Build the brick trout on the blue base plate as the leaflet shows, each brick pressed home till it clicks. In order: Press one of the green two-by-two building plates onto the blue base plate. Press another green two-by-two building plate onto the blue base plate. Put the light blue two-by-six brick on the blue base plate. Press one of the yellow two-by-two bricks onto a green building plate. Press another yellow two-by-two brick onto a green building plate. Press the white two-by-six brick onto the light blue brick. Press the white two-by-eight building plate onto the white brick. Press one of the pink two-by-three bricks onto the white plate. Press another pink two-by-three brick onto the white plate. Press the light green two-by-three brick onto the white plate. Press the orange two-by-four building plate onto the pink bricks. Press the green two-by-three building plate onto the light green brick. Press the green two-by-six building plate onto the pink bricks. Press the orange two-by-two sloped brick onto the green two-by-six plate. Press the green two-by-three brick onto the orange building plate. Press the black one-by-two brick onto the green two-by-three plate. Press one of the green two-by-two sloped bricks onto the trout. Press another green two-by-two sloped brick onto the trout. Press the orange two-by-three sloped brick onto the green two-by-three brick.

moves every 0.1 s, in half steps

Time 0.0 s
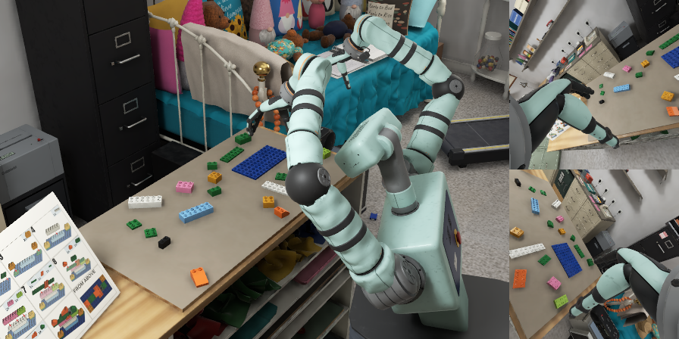C532 R560701687500600500404500529080t513490603i518589604m503590605e642697668 L512690592500600500596500471081t513510603i518411604m503410605e528679518

R503496496 L503498496
B501500497
B504501488
L500496498 B507501476
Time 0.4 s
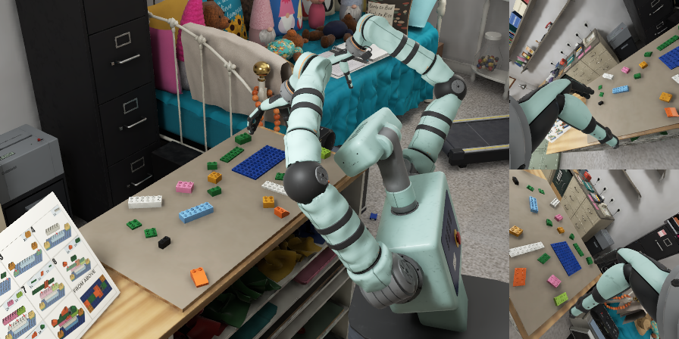C532 R562701688500600500405500531080t513490603i518589604m503590605e643697668 L512690595500600500595500469081t513510603i518411604m503410605e527679520

R498498500 B511501464
B515502454
B518502445
B520502437
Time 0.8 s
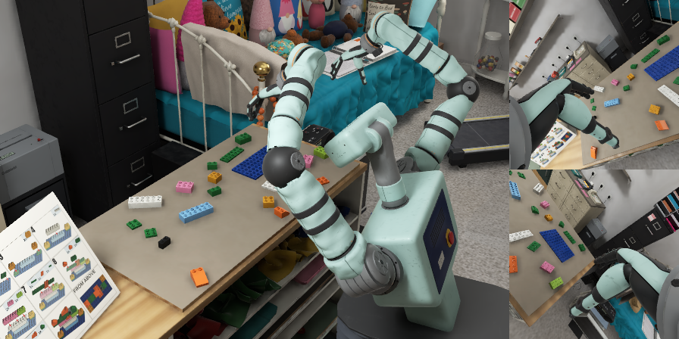C532 R574701697500600500410500543080t513490603i518589604m503590605e652697665 L512690610500600500590500457081t513510603i518411604m503410605e517679535

B521502431
B523502427
B524502425
B523502425
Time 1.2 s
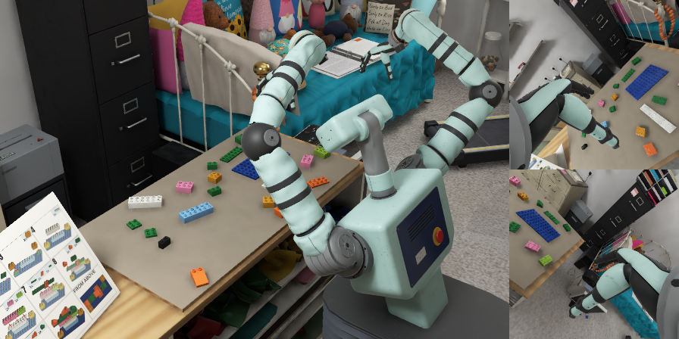C532 R596701706500600500422500562080t513490603i518589604m503590605e666697659 L517690636500600500578500438081t513510603i518411604m503410605e505679561

B523501427
B522501430
B520502436
B518502444
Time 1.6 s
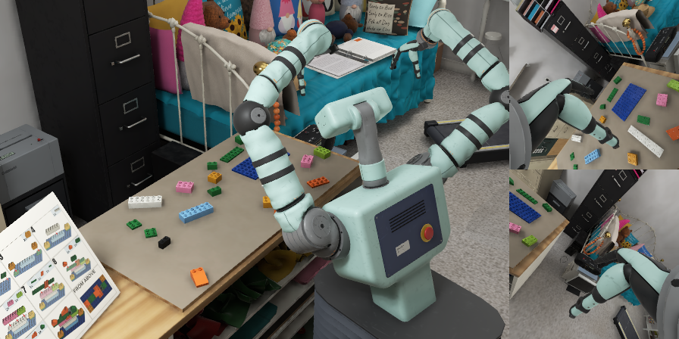C532 R622701712500600500438500579080t513490603i518589604m503590605e678697649 L528690661500600500562500421081t513510603i518411604m503410605e500679588

B515502453
B511501463
B508501474
B504501486
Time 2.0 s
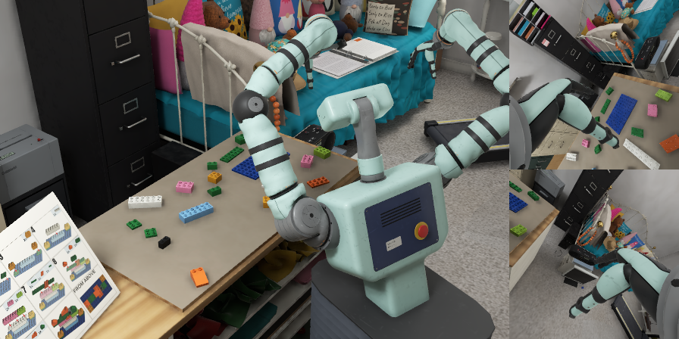C532 R633701712500600500446500584080t513490603i518589604m503590605e683697643 L535690671500600500554500416081t513510603i518411604m503410605e499679604

hold
hold
hold
hold
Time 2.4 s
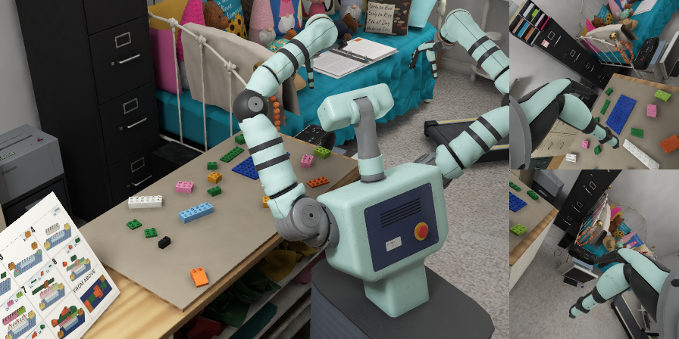C532 R634701711500600500447500585080t513490603i518589604m503590605e683697643 L535690671500600500553500415081t513510603i518411604m503410605e499679604

hold
Lm500501500
Li498500500m500513500
Li497500500m500540488
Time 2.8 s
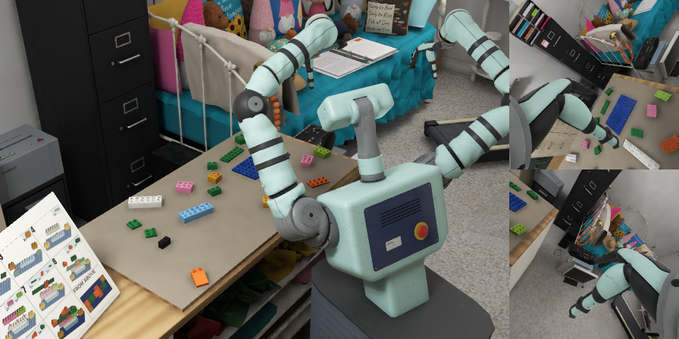C532 R634701711500600500447500585080t513490603i518589604m503590605e683697643 L535690671500600500553500415081t513510603i517411604m503418605e499679604

Li496500500m501547471
Li497500500m502537460
Li498500500m502517468
hold
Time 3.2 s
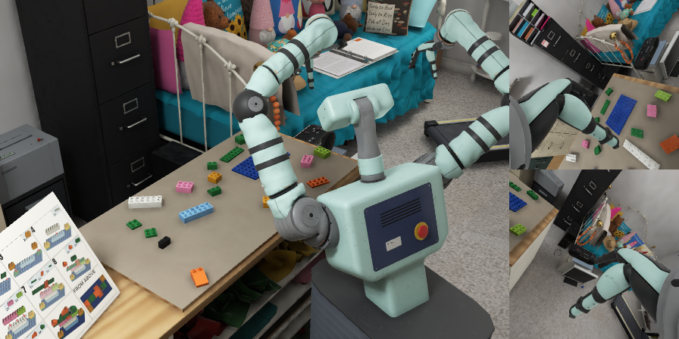C532 R634701711500600500447500585080t513490603i518589604m503590605e683697643 L535690671500600500553500415061t513510603i513411604m505463566e499679604

hold
Lm500500498
hold
Ri501500500
Rm501500500
Ri502500500m502500500
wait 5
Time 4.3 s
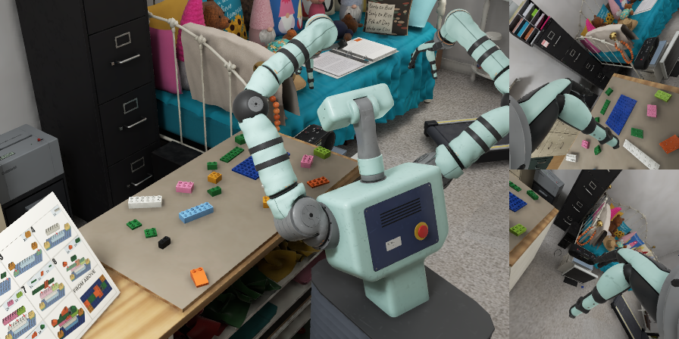C532 R634701711500600500447500585080t513490603i520589604m505590605e683697643 L535690671500600500553500415061t513511603i513411604m505463562e499679604

Rt500505501i500492501m500494500 L486504487500496500500t500495501i500505501
Rt500511501i500486501m500489500 L472512478500490500500t500491500i499510498
Rt500512501i500486501m500488500 L456520467500484500500t500488496i500511496
Rt500513500i500489500m500488500 L445528458500480500500t500487489i500512489
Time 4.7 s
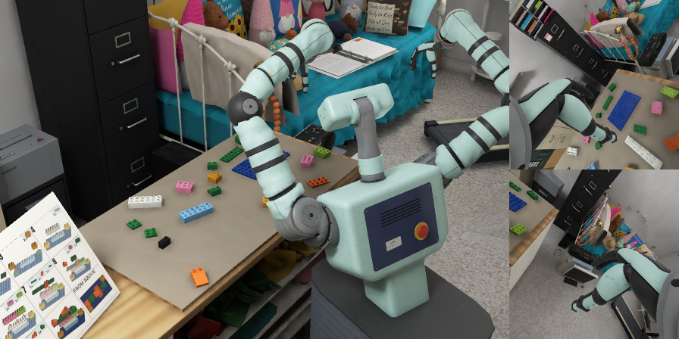C532 R634701711500600500447500585067t513499605i520576606m505580605e683697643 L529693667500600500559500419047t513502604i513422603m505463562e494679600

Rt500506500i500496500m500495500 L432536452500476500500t500488487i500511488
Rt500505500i500497500m500495500 L423542446500474500500t500492492i500506494
Rt500504500m500498500 L420546443498472500500t500494499i501505499m500500499e445522446
Rt500515499i500493499m500493499 L418546441498470500500t500501499i500500498m500500501e449524447
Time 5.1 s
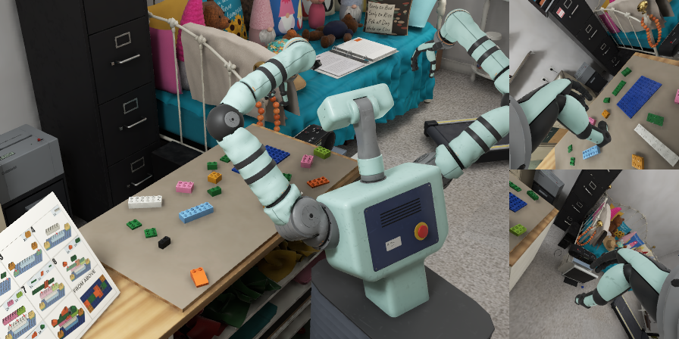C532 R634701711500600500447500585053t513506605i520571606m505573605e683697643 L513703656500600501574500432030t513490593i513432594m505463562e482682587

Rt500502500i500499500m500499500 L418548443498470500500t500499499i500501499m500500501
Ri500501500m500499500 L420548443498470502500t500491497i501508497m500500498
Rt500494500 L420548443498472502500t500499499i500501499m500500499
L420550443500472500500t500494498i501507497m500500498
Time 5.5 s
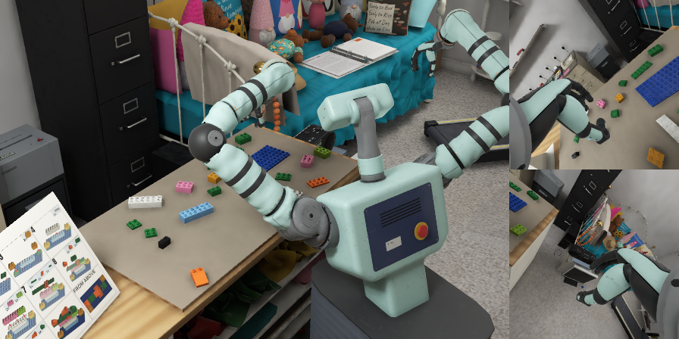C532 R634701711500600500447500585047t513510605i520570605m505571605e684697643 L498713646500600501585500448024t513486591i514436592m505463562e472689573

L419552445500470500500t500504499i499496500m500500501
L421552446498470502500
L421552446498472502500
L421552446498472500500
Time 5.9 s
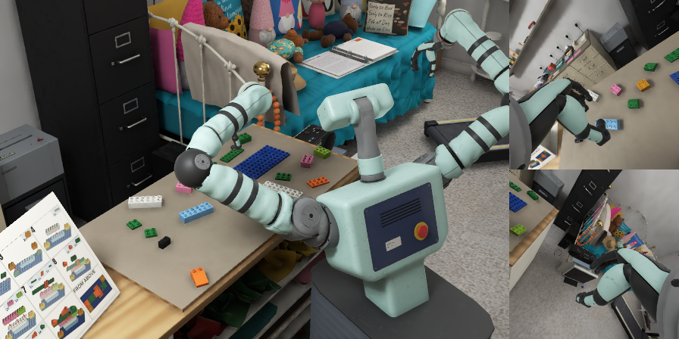C532 R634701711500600500447500585050t513508604i520570605m505571605e684697643 L478727633500600501595500470027t513488590i513434591m505463562e465699560

L421552444498472500500
L423554446500472502500
L423556446500470502500
L421556446498472502500
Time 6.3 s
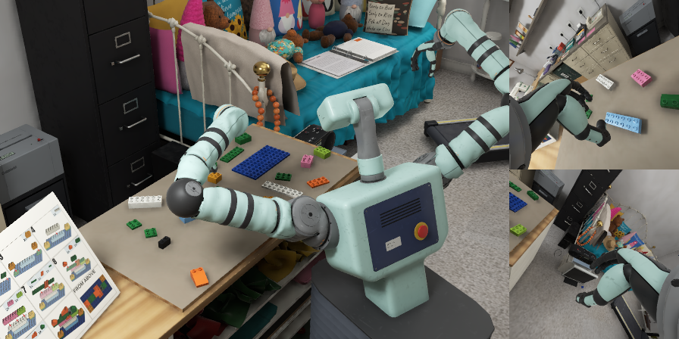C532 R633701711500600500447500585050t513508604i520570605m505571605e684697643 L460740621501600501600499491028t513489590i513433591m505463562e462711548

L423556446498472502500
L423556446500472502500
L425556446500472502500
L425556448500472502500
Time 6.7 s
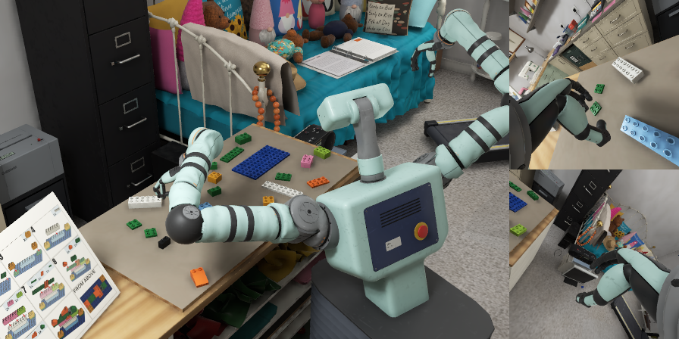C532 R633701711500600500447500585050t513508604i520570605m505571605e684697643 L444753610501600500599499512028t513489590i513433591m505463562e462721538

L434550454500476502500
L446540463500482502500
L463528472500486502500
L475516481500490502500
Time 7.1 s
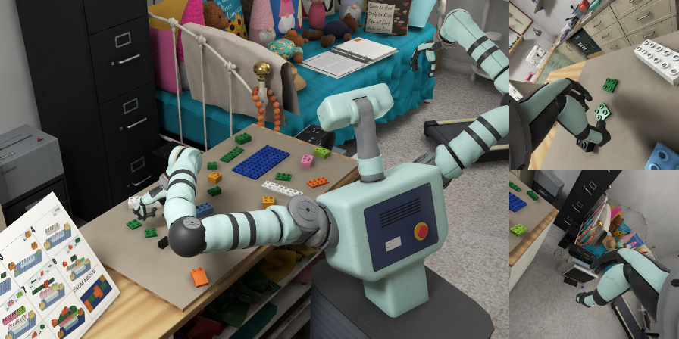C532 R633701711500600500447500585050t513508604i520570605m505571605e684697643 L432762602501600500597499526028t513489590i513433591m505463562e463725533

L488506489
hold
hold
hold
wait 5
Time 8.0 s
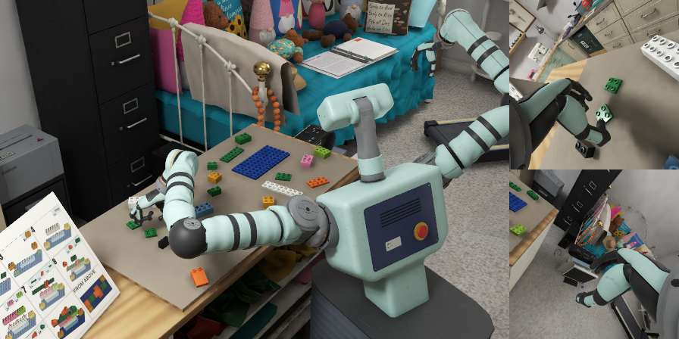C532 R633701711500600500447500585050t513508604i520570605m505571605e684697643 L430764600500600500596500529028t513489590i513433591m505463562e464725533

R503496496 L502494498
R505494495
hold
R502498498 L502496498
hold
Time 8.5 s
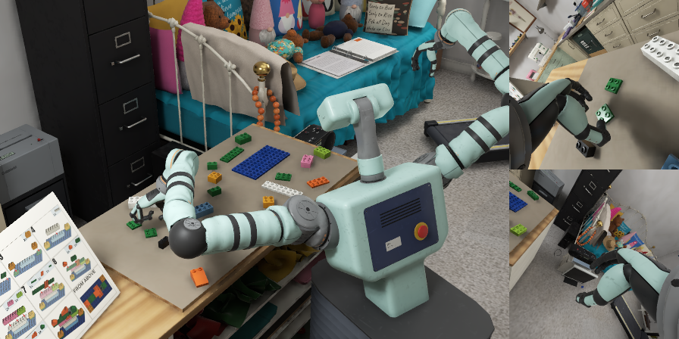C532 R634701711500600500447500585050t513508604i520570605m505571605e684697643 L430764600500600500596500529028t513489590i513433591m505463562e464725533

L500496498
L498494489
L498496481
L499510484
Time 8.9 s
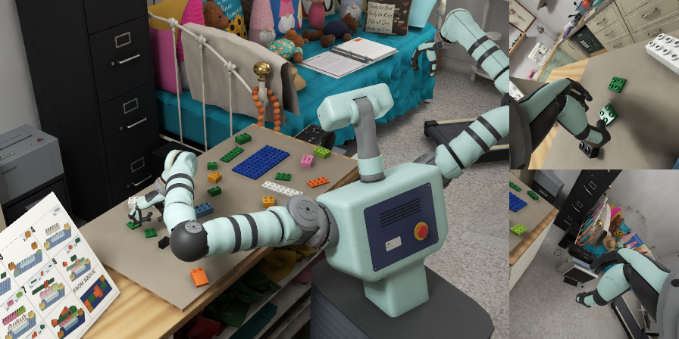C532 R634701711500600500447500585050t513508604i520570605m505571605e684697643 L429764598500600500596500529028t513489590i513433591m505463562e464726531

L500526492
L500534498
L502532500
L502524500
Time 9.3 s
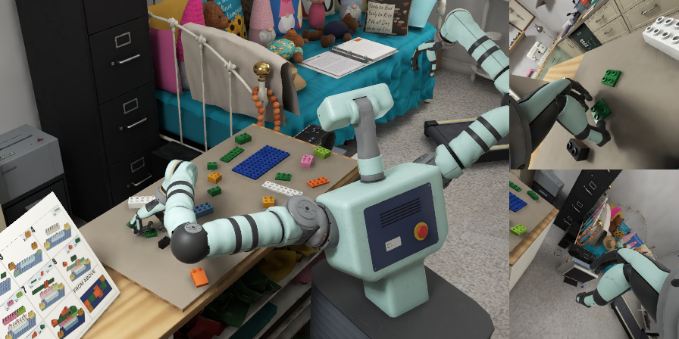C532 R634701711500600500447500585050t513508604i520570605m505571605e684697643 L429771598500600500596500529028t513489590i513433591m505463562e465727530

L502514498
L502508498
L502506498
hold
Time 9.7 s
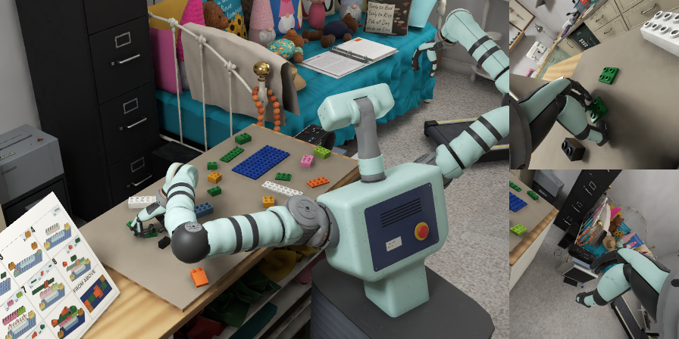C532 R634701711500600500447500585050t513508604i520570605m505571605e684697643 L429773598500600500596500529028t513488590i513433591m505463562e465727530

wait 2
R498496498
Lt500498501i500503501
Lt501493500i501508501
Lt501489500i501512501
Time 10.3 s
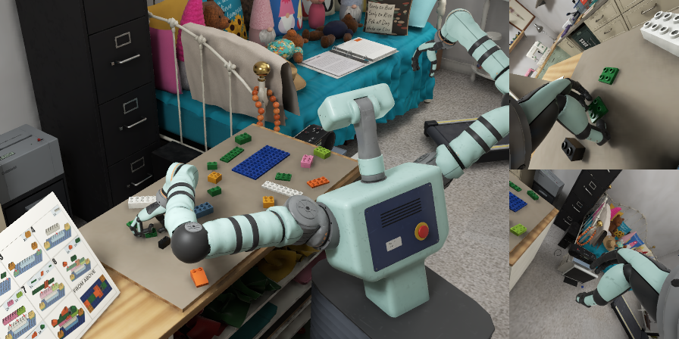C532 R634701711500600500447500585050t513508604i520570605m505571605e684697643 L429773598500600500596500529027t513487591i513433591m505463562e465727530

Lt501489500
Lt500497500i500503500
Lt500497498i501508497m500500498
Lt500492496i502513495m500500497
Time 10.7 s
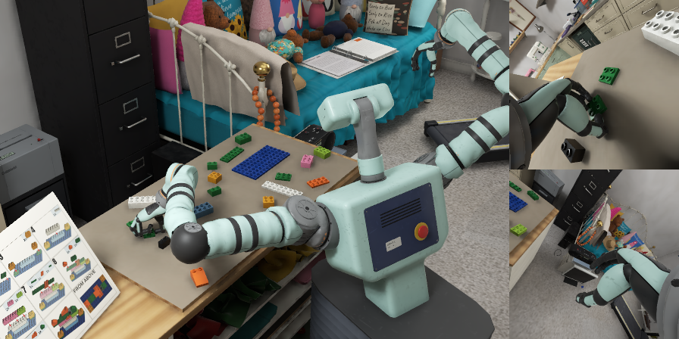C532 R634701711500600500447500585050t513508604i520570605m505571605e683697643 L429773598499600500596500529015t514478590i514438590m505463561e465727530

Lt501490496i503515495
Lt501488496i502515495m500500497
Li502516495m500500497
hold
Lt502488496m500500497
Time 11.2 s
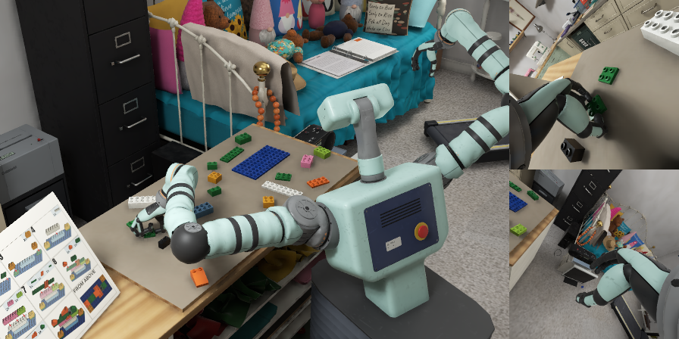C532 R634701711500600500447500585050t513508604i520570605m505571605e684697643 L429773598500600500596500529015t514478590i514438590m505463557e465727530

hold
hold
L502498498m500500498
L504490501
L509474508500502500500
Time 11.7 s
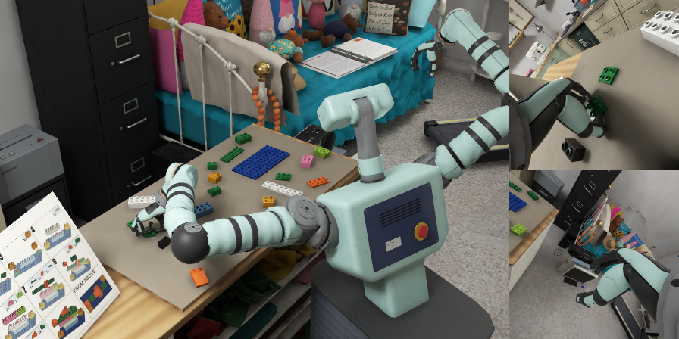C532 R634701711500600500447500585050t513508604i520570605m505571605e683697643 L429773598500600500596500529015t515479590i514440591m505463554e465727530

L517462518500506500500t501486494m500499499
L531462537500510500500
L546466558500514500500
L557468572500518500500
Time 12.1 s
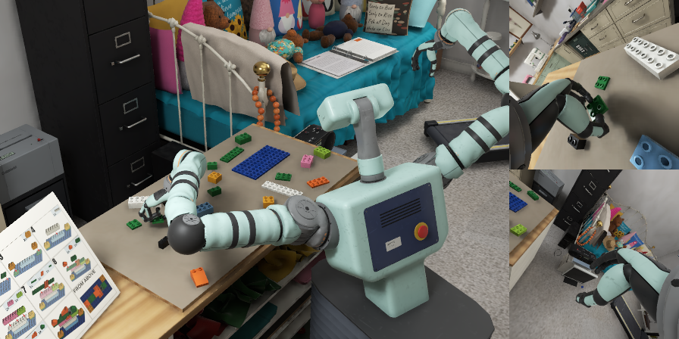C532 R634700711500600500447500585050t513508604i520570605m505571605e684697643 L434766604500600500597500523016t515479590i514440591m505462553e462723536

L561470582500520500500
L565478584500520500500
L567486585500520498500e490456584
L567490585500522498500
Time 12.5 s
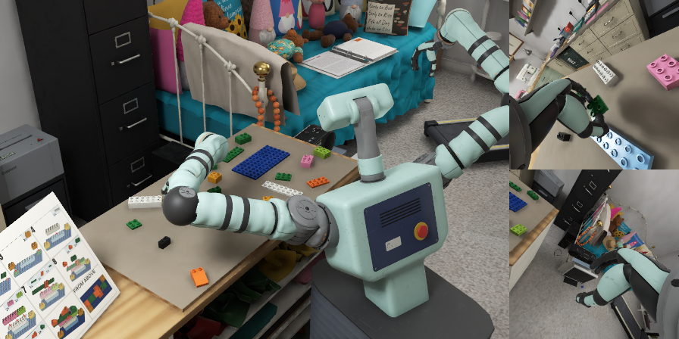C532 R634701711500600500447500585050t513508604i520570605m505571605e684697643 L448761623500600499600500508016t515479590i514440591m505462553e459714553

L565490584502522500500
L564494586502520500500
L564494586500520498500
L566496587500522498500
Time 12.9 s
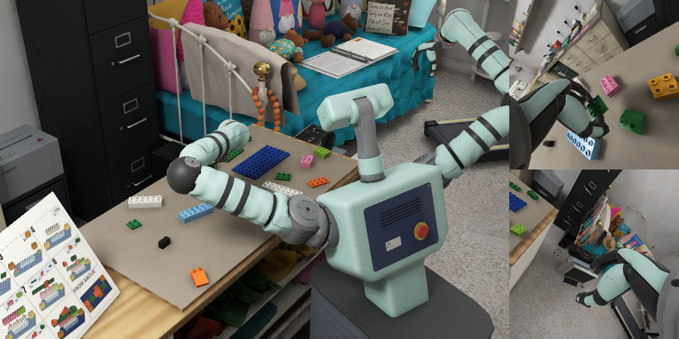C532 R634701711500600500447500585050t513508604i520570605m505571605e684697643 L464760645499600499600500491016t515479590i514440591m505462553e460707573

L566496587502522498500
L565498584502522498500
L565500584502522498500
L564502586502522498500
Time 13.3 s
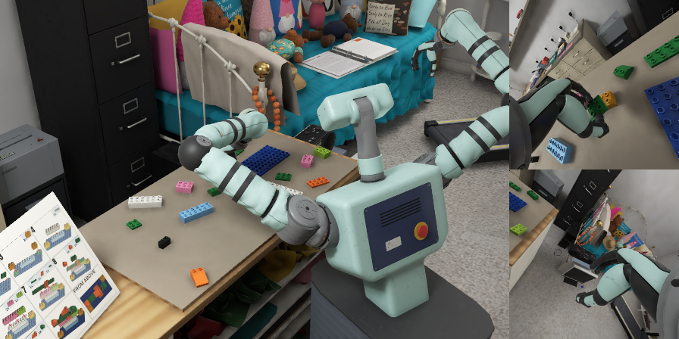C532 R634701711500600500447500585050t513508604i520570605m505571605e684697642 L479760664500600499597500474016t515479590i514440591m505462553e466704593

L562504586504520501500
L562504586504520501500
L564506586502522498500
L562508586502522498500
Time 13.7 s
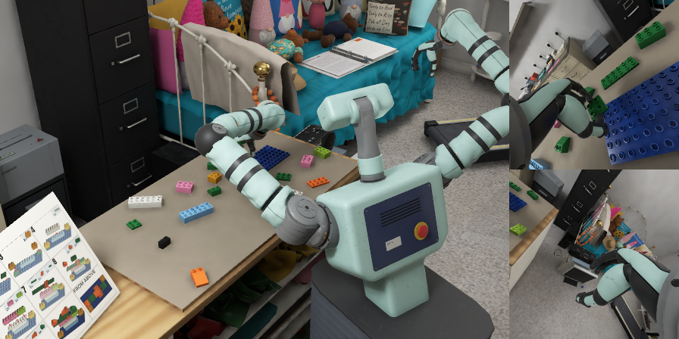C532 R634701711500600500447500585050t513508604i520570605m505571605e684697642 L494762684500600499591500459016t515479590i514440591m505462553e475706612

L563508584502522498500
L562508586504522501500
L559510583504520501500t499486494
L551508571504518499500
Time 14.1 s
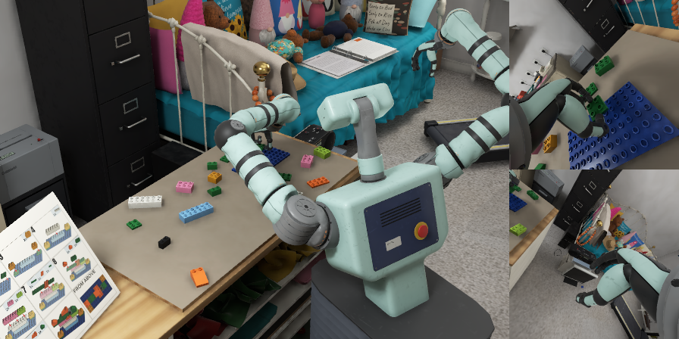C532 R634701711500600500447500585050t513508604i520570605m505571605e684697642 L508764703500600498584499446016t515479591i514440591m505462553e487712627

L542508557504516499500
L526512536504510501500
L511514516502506500500
L503508507
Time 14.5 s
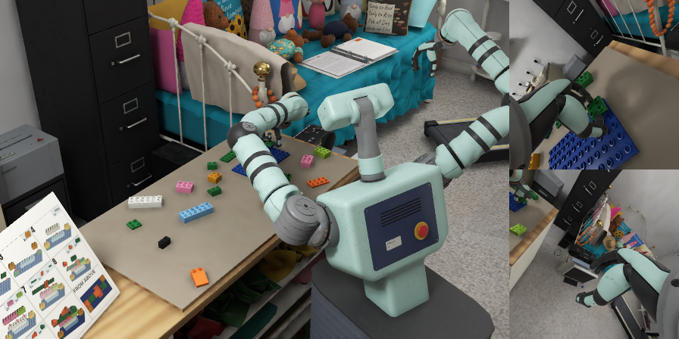C532 R634701711500600500447500585050t513508604i520570605m505571605e684697642 L515768712500600499579499439016t514479590i514440591m505462553e494717633

hold
hold
L499496496502500500500
hold
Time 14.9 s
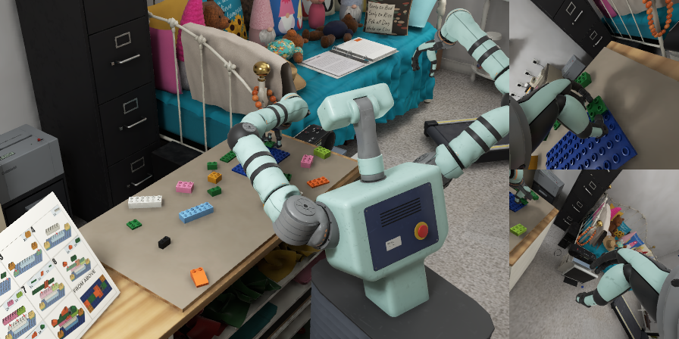C532 R634701711500600500447500585050t513508604i520570605m505571605e684697642 L515768712500600500579500438016t513479590i514440591m505462553e494717633

hold
hold
L498496498
L496498497500498498500
L489500496506496491500
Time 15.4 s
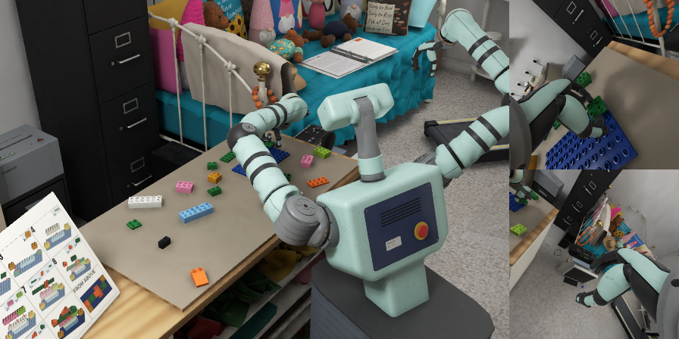C532 R634701711500600500447500585050t513508604i520570605m505571605e684697642 L515768712500600500579500439016t513479590i514440591m505462553e494717633

L482504496511494484500
L487504495509496487500
hold
L503498496
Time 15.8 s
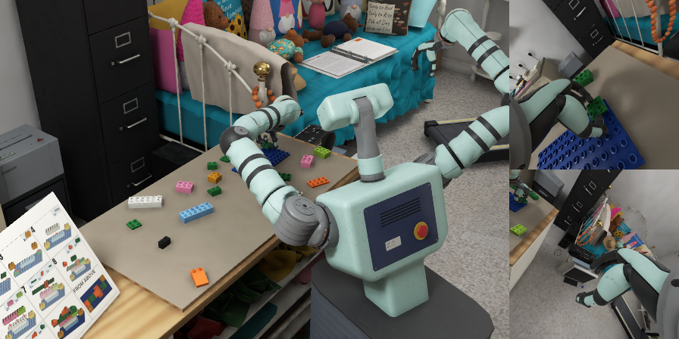C532 R634701711500600500447500585050t513508604i520570605m505571605e684697642 L512769712508600506581497441016t513479590i514440591m505462553e489719631

L503502496
L501504496
L498504498
L496502499
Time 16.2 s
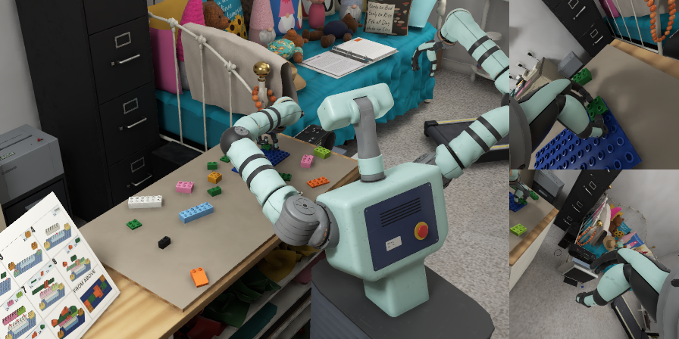C532 R634701711500600500447500585050t513508604i520570605m505571605e684697642 L513770712508600505581497441016t513480590i514440591m505462553e489719631

L496500499t502485494i503514495
hold
L498502498
L500502498
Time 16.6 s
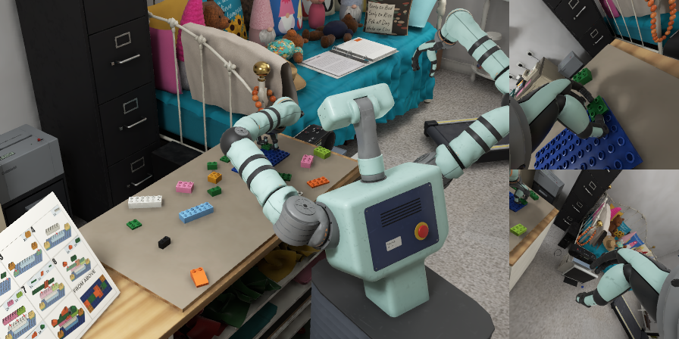C532 R634701711500600500447500585050t513508604i520570605m505571605e684697642 L512770712508600506581497441016t514480590i515440591m505462553e489720631

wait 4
L500498498t500492497i500507498
L500494498t501500500i500501500
Lt500501500i500499500
Lt500502500i501498500
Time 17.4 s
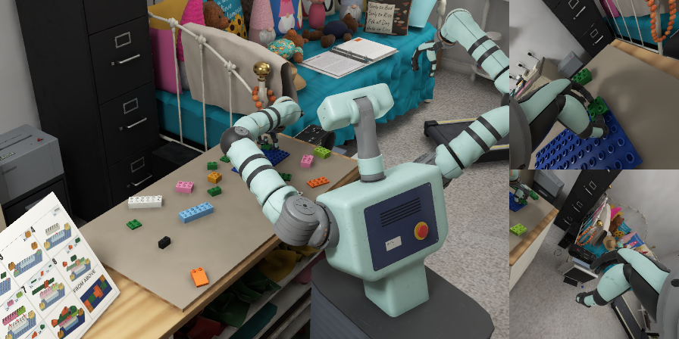C532 R634701711500600500447500585050t513508604i520570605m505571605e684697643 L512770712508600505581497441017t514480590i515440591m505462553e489719631

L501484496t499503500i500497500
L501474496t499503501i500497500
L505476493500500502500t499506500i499495500m500501503
L510482490497500505500t499505500i499496500m500500505
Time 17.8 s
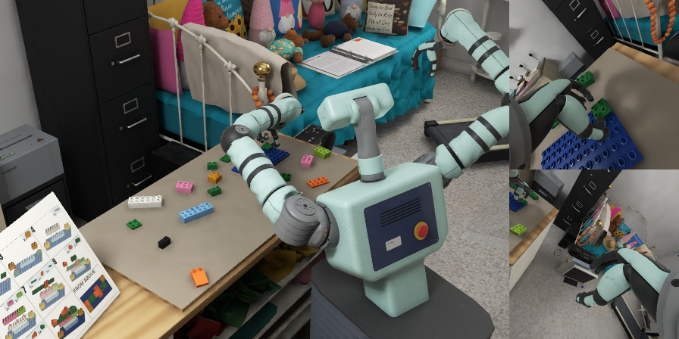C532 R634701711500600500447500585050t513508604i520570605m505571605e684697642 L513767712507600505581497441023t514484591i515436591m505462553e490717631

L522492484494500511500i498497500m500500505
L531502480491500513500m500500505
L521508486494500509500t500501500m500500504
L507512493m500501504
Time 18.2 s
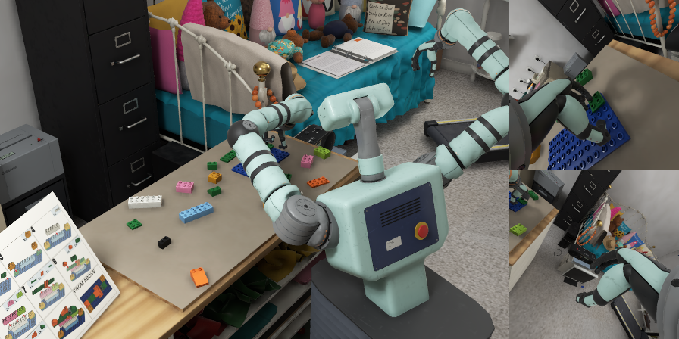C532 R634701711500600500447500585050t513508604i520570605m505571605e684697642 L518767709500600501581500441028t513488591i513433591m505463559e494715633

L501516496498500500500
L499518496
L499518496
L498520498
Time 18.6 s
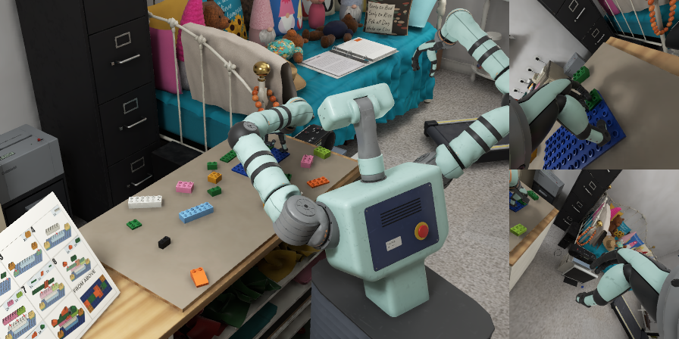C532 R634701711500600500447500585050t513508604i520570605m505571605e684697642 L518770709499600500581501441028t513489591i513433590m505464562e494717633

hold
L499514496498500498500i500499503
Li499499504
hold
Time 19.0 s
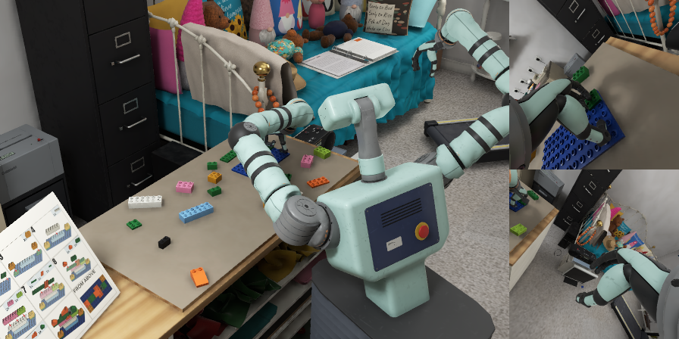C532 R634701711500600500447500585050t513508604i520570605m505571605e684697643 L518770709499600501581502441028t513488591i513433589m505464562e494717633

hold
L498494498i499499505
L498474498i499498505
L497460495
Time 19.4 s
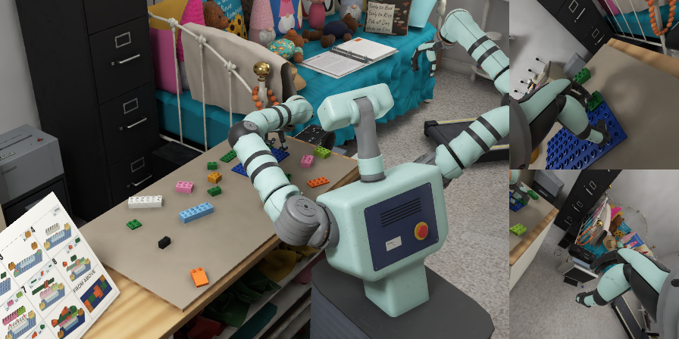C532 R634701711500600500447500585050t513508604i520570605m505571605e683697643 L518768709499600500581500441028t513488591i513432594m505464562e494716633

L494456489500498498500i500500499
L477464471500490498500i501501498
L457474451500482500500
L438482435500476500500i500501499
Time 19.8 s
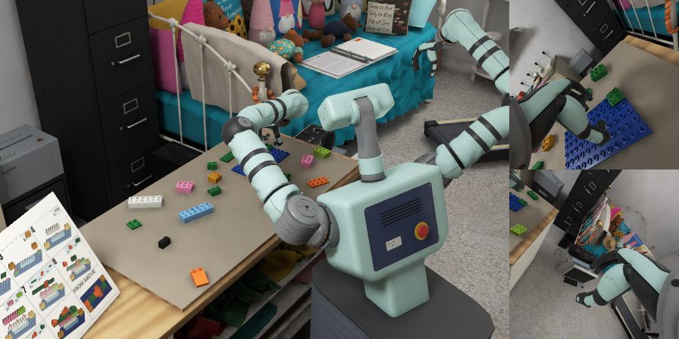C532 R634701711500600500447500585050t513508604i520570605m505571605e684697642 L511761702500600501586500449028t513488591i513433592m505464562e490710628

L423488424498472500500i500500499
L420490419498472500500
L420492419498470500500
L422492419498470500500
